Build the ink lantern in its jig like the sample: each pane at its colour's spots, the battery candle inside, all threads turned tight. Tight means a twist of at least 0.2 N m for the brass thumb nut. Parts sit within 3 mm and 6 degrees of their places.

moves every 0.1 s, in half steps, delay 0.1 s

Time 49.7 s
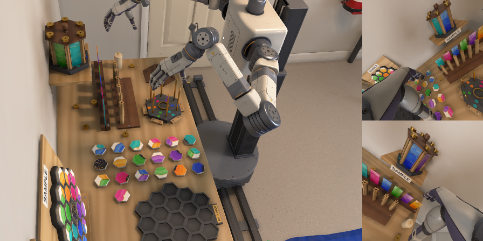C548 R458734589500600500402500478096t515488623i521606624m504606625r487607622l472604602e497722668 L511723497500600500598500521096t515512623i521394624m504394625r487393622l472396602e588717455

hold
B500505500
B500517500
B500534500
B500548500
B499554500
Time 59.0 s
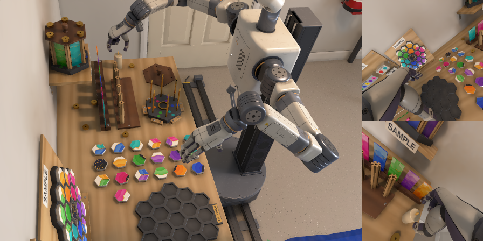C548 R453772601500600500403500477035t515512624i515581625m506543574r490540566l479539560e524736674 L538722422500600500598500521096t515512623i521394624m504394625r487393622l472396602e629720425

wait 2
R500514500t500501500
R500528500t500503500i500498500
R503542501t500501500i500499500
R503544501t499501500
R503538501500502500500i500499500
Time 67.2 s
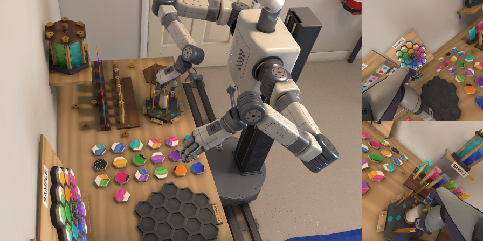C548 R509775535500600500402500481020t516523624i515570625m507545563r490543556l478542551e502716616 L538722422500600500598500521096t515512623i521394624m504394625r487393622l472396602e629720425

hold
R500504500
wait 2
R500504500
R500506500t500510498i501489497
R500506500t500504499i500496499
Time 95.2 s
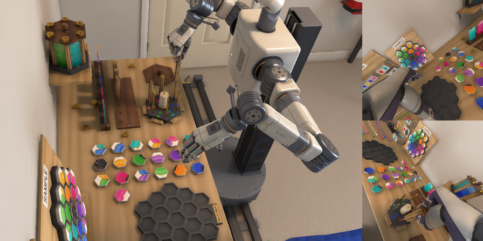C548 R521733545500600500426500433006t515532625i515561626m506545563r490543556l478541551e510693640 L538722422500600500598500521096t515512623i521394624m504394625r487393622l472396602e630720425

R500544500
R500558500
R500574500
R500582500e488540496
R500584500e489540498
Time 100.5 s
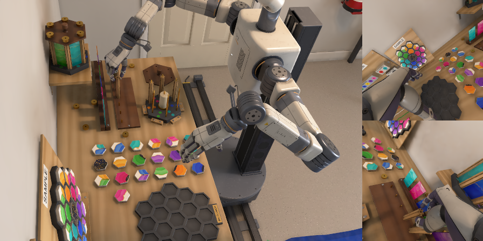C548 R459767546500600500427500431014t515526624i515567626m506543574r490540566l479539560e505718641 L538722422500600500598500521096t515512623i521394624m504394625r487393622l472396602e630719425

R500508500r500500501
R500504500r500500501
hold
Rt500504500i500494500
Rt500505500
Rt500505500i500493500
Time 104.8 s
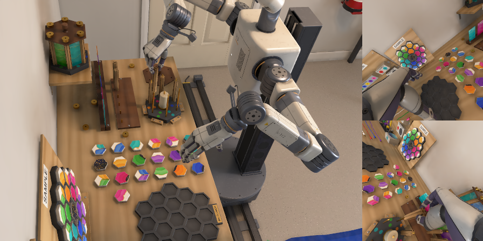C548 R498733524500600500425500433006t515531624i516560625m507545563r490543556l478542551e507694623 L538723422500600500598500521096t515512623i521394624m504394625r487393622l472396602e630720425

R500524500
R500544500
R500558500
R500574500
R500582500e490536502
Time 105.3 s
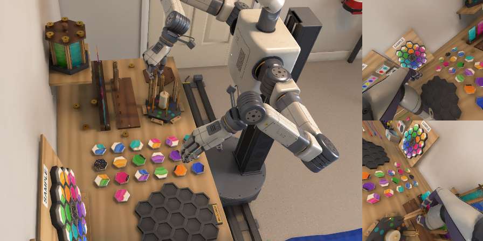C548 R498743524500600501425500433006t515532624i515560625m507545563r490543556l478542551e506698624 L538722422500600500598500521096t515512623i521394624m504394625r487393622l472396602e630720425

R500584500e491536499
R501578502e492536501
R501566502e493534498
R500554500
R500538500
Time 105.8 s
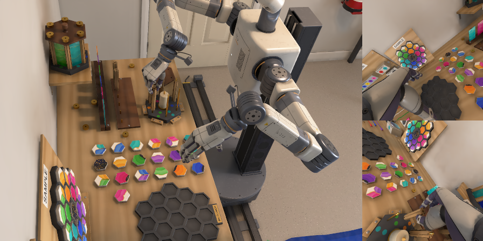C548 R498761524500600500425500433006t515532624i515561626m507545563r490543556l478542551e503707624 L538722422500600500598500521096t515512623i521394624m504394625r487393622l472396602e629720425

R502526499t502511497i502489497
R500512500t501504499i501496499
Rt500499500i500501500
Rt500497500i500503500
Rt500495500i499505500
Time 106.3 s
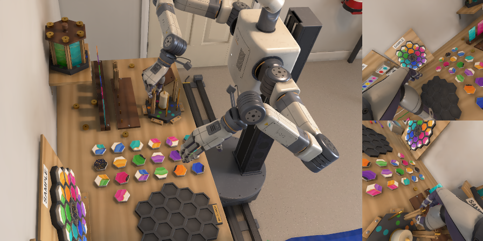C548 R498766524500600500425500433008t515531624i516562626m507545563r490543556l478542551e503710623 L538722422500600500598500521096t515512623i521394624m504394625r487393622l472396602e629720425

Rt500493500i499507499m500498503r500498504l501498503
Rt500496500i500505499m500498505r500499504l501497504
Rm500499507r500498507l500498504
Rm500500506r500500504l501498503
Rm499501506l501498503
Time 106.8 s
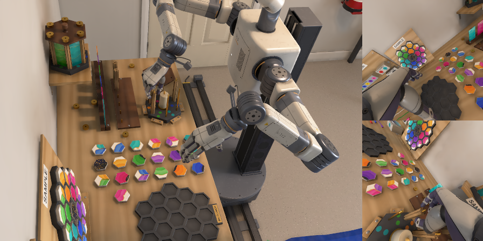C548 R498766524500600500425500433016t515525624i515569625m507543568r490541560l478540555e503710623 L538722422500600500598500521096t515512623i521394624m504394625r487393622l472396602e629720425

Rm499500502r500500502l501499503
Rm500500502r500500502
Rm500500502r500500502
Rr500500502l500500501
R500492500
R500476500r500499501l500501501
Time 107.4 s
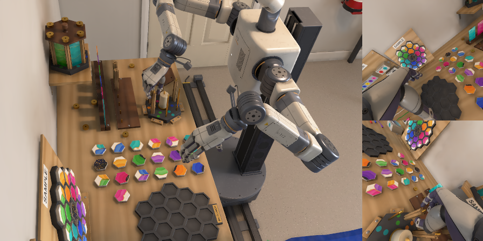C548 R498766524500600500425500433016t515525624i516569625m506543574r490541565l479538559e503710623 L538722422500600500598500521096t515512623i521394624m504394625r487393622l472396602e629720425

R500460500
R500454500
R494458507
R479472517
R457482532e506490538
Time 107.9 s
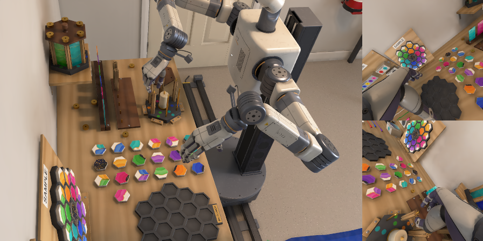C548 R498757525500600500425500433016t515525624i516569625m506543574r490540566l479539559e503706624 L538723422500600500598500521096t515512623i521394624m504394625r487393622l472396602e629720425

R434492551
R419496563500498500500
R415504569
R416508571
R416514571
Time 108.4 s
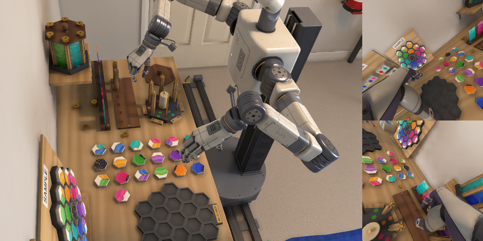C548 R480755539500600500426500433016t515525624i516569625m506543574r490540566l479539559e505708637 L538722422500600500598500521096t515512623i521394624m504394625r487393622l472396602e629720425

R419516568500498500500e512518549
R422516564e511516541
R432514556e510514531
R444512545e506516521
R457508534e506508517
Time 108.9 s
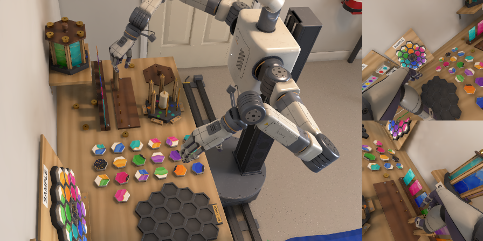C548 R461759554500600500427500432016t515525624i516569625m506543574r490540566l479539559e508712648 L538723422500600500598500521096t515512623i521394624m504394625r487393622l472396602e630720425

R470504522
R484504513
hold
hold
R500500500
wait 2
R500512500
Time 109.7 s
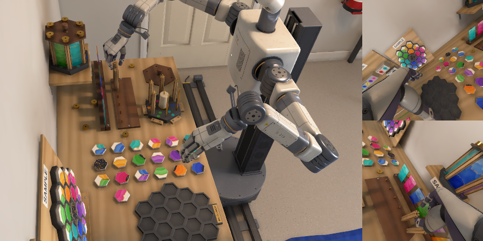C548 R456760558500600500427500432016t515525624i516569625m506543574r490540566l479539559e509714650 L538722422500600500598500521096t515512623i521394624m504394625r487393622l472396602e629720425

R500526500t500501500i500498500
R501536502t500504500m500500499
R501536502t500502500m500501500
R501530502t500503500i500498500m500500499
R500522500t499499500i499499500m500500501
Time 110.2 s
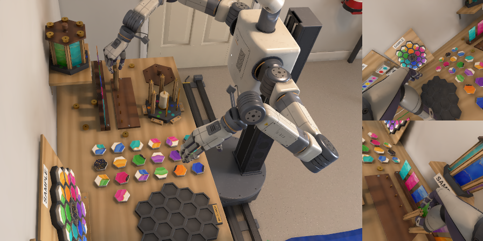C548 R456767559500600500427500432013t515527624i516568625m506544574r490540566l479539559e508717651 L538722422500600500598500521096t515512623i521394624m504394625r487393622l472396602e629720425

Rt500504499i500497499m500499500
Rt500499500i500501500m500500501
R500500500t500505499i500496499m500500499
Rt500502501i500499501m500501500
Ri500491501
Rt500502501
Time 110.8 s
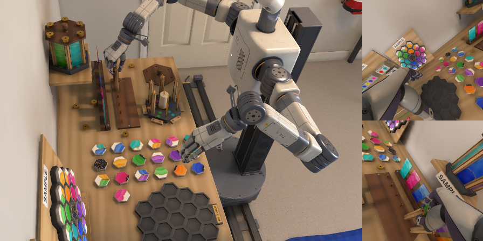C548 R456769559500600500427500432008t515531624i516565625m506543573r490540566l479539559e508718651 L538722422500600500598500521096t515512623i521394624m504394625r487393622l472396602e629720425

Rt500504500i500495500
Rt500506498i500498498
Rt501511497i501493497m500500498r500500498l500500498
Rt501515495i502487495m500500497r500500497
Ri502486495l501500497
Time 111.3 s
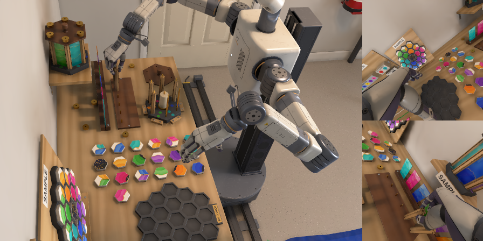C548 R456769559500600500427500432006t515532624i515562625m506544574r490540565l479539559e508718651 L538722422500600500598500521096t515512623i521394624m504394625r487393622l472396602e629720425

R500492500i502485495m500500497r500500497
R500476500m500500497r500500497l501501498
R504454499m500500497l501500498
R507436497m500500497r500500497l500500498e502470499
R524424491e504460500
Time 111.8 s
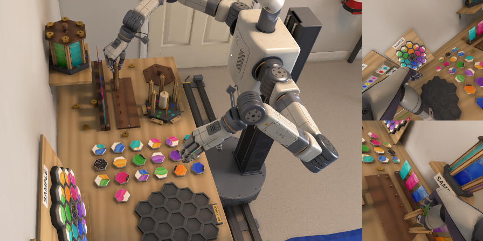C548 R456764559500600500427500432005t515533624i515561625m506544569r490540561l479540555e508716651 L538722422500600500598500521096t515512623i521394624m504394625r487393622l472396602e629720425

R544414481i502486496m500500497r500501497l500500498e506452498
R566414472e507454495
R578416468e508450493
R585426465t502514496m500500497r499501498l500501498
R589432464
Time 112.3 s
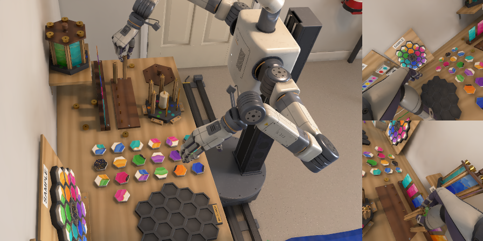C548 R466746555500600500427500432005t515533624i515561626m507544566r491541558l479540553e510705650 L538723422500600500598500521096t515512623i521394624m504394625r487393622l472396602e629720425

R593440462
R596444461
R600454459m500501499r500502499l500501499
R603464456e505452464
R605476455e505452457
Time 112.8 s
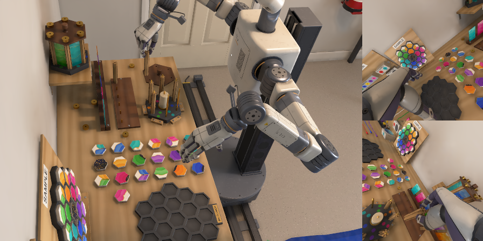C548 R491730545499600500427500432005t515533624i515561626m507545563r490542556l478541551e511695644 L538722422500600500598500521096t515512623i521394624m504394625r487393622l472396602e629720425

R606486453e504456449
R600498455e503464445
R590506461
R573510467
R557512476
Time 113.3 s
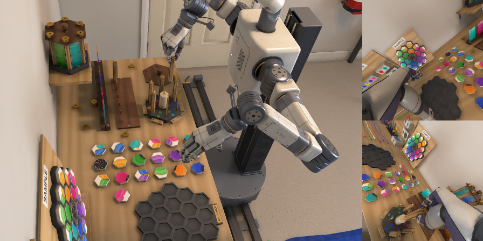C548 R516727534500600501427500432006t515533624i515561626m507545562r490543555l478542550e512684631 L538722422500600500598500521096t515512623i521394624m504394625r487393622l472396602e629720425

R535514484
R517518494
R504518499
hold
hold
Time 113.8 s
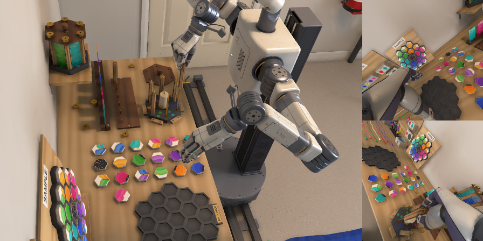C548 R525731530500600501427500432006t515533624i515561626m507545562r490543555l478542550e512683625 L538723422500600500598500521096t515512623i521394624m504394625r487393622l472396602e629720425

hold
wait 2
R497504499
R497510497
R499512496
R499510498
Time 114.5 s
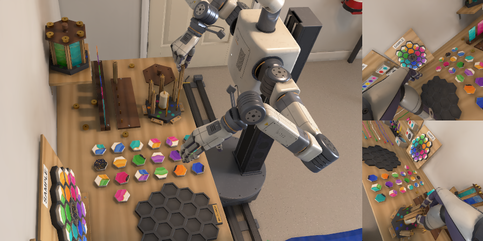C548 R524732530500600500427500432006t515533624i515561626m507545562r490543555l478542550e511684625 L538722422500600500598500521096t515512623i521394624m504394625r487393622l472396602e629720425

R500506500
hold
hold
hold
R500510500
R500524500
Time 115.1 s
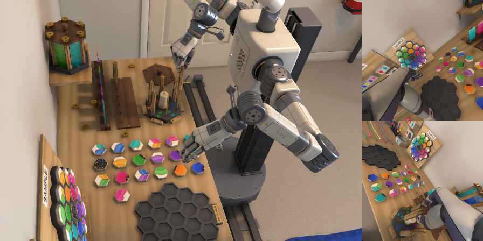C548 R524733530500600500427500432006t515533624i515561626m507545562r490543555l478542550e511684625 L538722422500600500598500521096t515512623i521394624m504394625r487393622l472396602e629720425

R500544500
R500560500e489520494
R500574500e487526490
R500580500
R500586500
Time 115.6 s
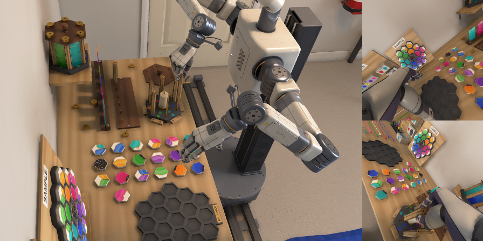C548 R524746530500600500427500432006t515532624i515561626m507545562r490543555l478542550e509688624 L538722422500600500598500521096t515512623i521394624m504394625r487393622l472396602e630720425

R499582498
R499570498
R499556498
R499538498e495518491
R499526498t500511497i501490497e498508494
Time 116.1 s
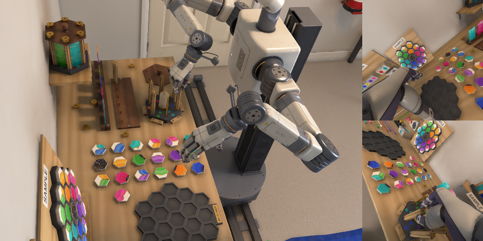C548 R524763530500600501427500432006t515532625i515560625m507545562r490543555l478542550e505699620 L538722422500600500598500521096t515512623i521394624m504394625r487393622l472396602e630720425

Rt500504499i500497499
R499504498t500499500i500501500
Rt501497500i500503500
Rt501496500i500505500
Rt501494500i500507500m500499505r500498504l500499503
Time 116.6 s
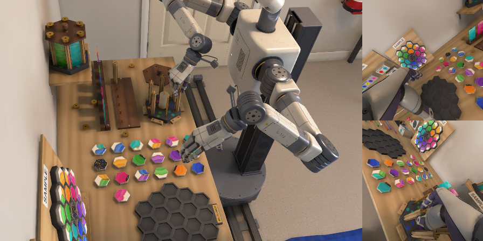C548 R524766530500600500427500432010t515529625i515562626m507545562r490543555l478542550e505700620 L538722422500600500598500521096t515512623i521394624m504394625r487393622l472396602e629720425

Rm500499504
Rt500498500m500499508r500498507l501498506
Rm500499507r500500504l501499503
Rm499499507r500500503
Rt500501500m499500502r500500502l500500502
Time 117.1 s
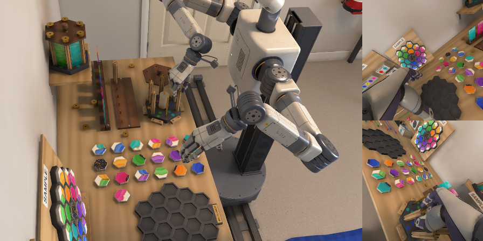C548 R524766530500600500427500432017t516524625i515569626m507544571r490541562l478540556e505700620 L538722422500600500598500521096t515512623i521394624m504394625r487393622l472396602e629720425

Rm500500502r500500502
Rr500500502
Rr500500502l500500502
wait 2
R500482500r500499501l501500501
R500464500
R500454500
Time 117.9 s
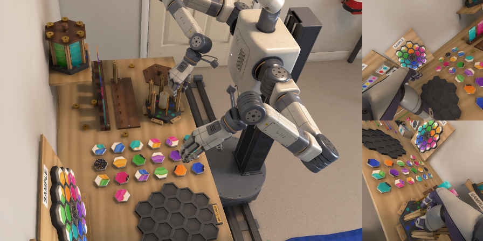C548 R524765530500600501427500432016t516525625i516569626m507543574r490541566l478539559e505699620 L538723422500600500598500521096t515512623i521394624m504394625r487393622l472396602e629720425

R497456503
R479464512
R457474523
R432482539
R412486551e510512586
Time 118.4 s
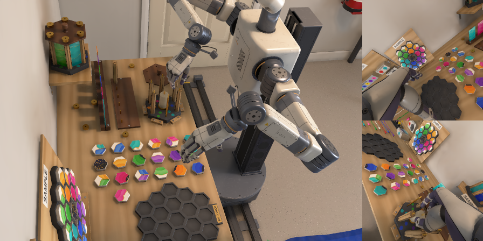C548 R521755532500600501427500432016t516525625i516569626m507543574r490540566l479539560e507695626 L538723422500600500598500521096t515512623i521394624m504394625r487393622l472396602e629720425

R400492558e513516589
R400498558e516520580
R400504558e515526573
R400506558e516526564
R400508558e515526554
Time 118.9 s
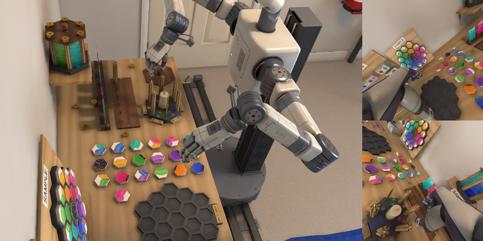C548 R497754545500600500427500432016t516525625i516569626m507543574r490540566l479539560e510700645 L538723422500600500598500521096t515512623i521394624m504394625r487393622l472396602e629720425

R400512558e514526546
R400516558e512524536
R401516555498500501500
R405518554
R411516552
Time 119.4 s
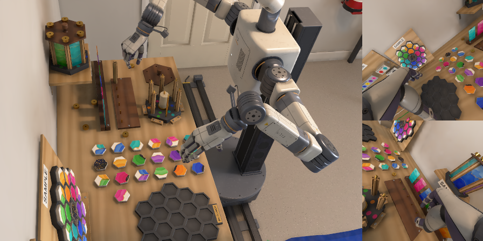C548 R472757559500600500427500432016t516525625i516569626m507543574r490540566l479539560e513706656 L538723422500600500598500521096t515512623i521394624m504394625r487393622l472396602e629720425

R425514544
R438510535
R460508524
R474504516
R486502508
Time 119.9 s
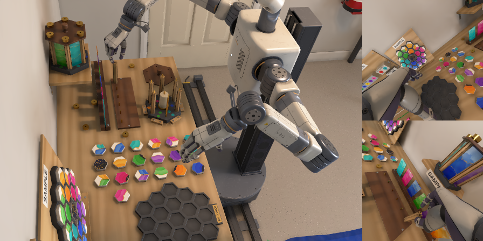C548 R455760569500600500427500432016t516525625i516569626m507543574r490540566l479539560e513711659 L538722422500600500598500521096t515512623i521394624m504394625r487393622l472396602e629720425

hold
hold
hold
hold
R500512500
R501526502t500503499i500498499
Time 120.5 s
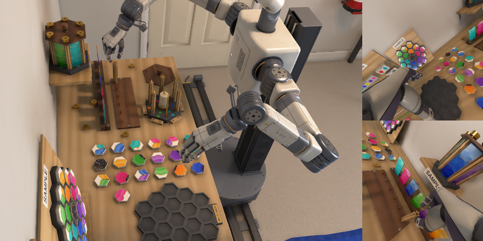C548 R453760570500600500427500432016t516525625i516569626m507543574r490540566l479539560e513712659 L538722422500600500598500521096t515512623i521394624m504394625r487393622l472396602e629720425

R501536502t499501500i499498500e497510499
R498536501t499502500i499499500e497508497
R500530500t500505499i500496499r500500499l500500499e497508497
R502524499t500501500i500499500r500501500l500499500e500506500
R500510500t500499500r500501500e500502500
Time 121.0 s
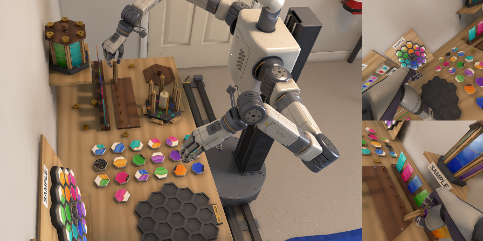C548 R453768571500600500427500432011t515529624i515566625m507543574r490540566l479539559e512714659 L538722422500600500598500521096t515512623i521394624m504394625r487393622l472396602e630720425

Rr500500501
hold
Rt500505500i500495500
hold
Ri500494500
